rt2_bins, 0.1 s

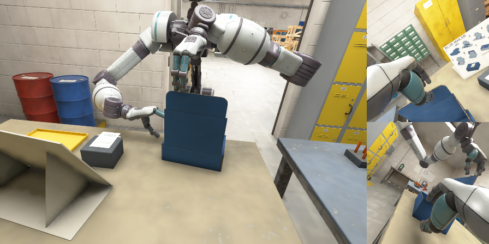R 580 4 65, -2 69 -73, -3 73 69, 66, tips 21 15 153, 30 101 154, 6 103 155. L 718 119 326, 21 1 -98, -98 -3 -22, 25, tips 22 -35 153, 30 -81 154, 6 -81 154. Base. Camera 1319 291 498, -87 -23 -44, -28 96 6

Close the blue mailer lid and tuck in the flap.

0 128 128 128 128 128 128 122 128 128 128 128 128 128 128 128 128 128 129 122 128 128 128 214 128 127 128 128 129 128 128 129 128 128 128 128
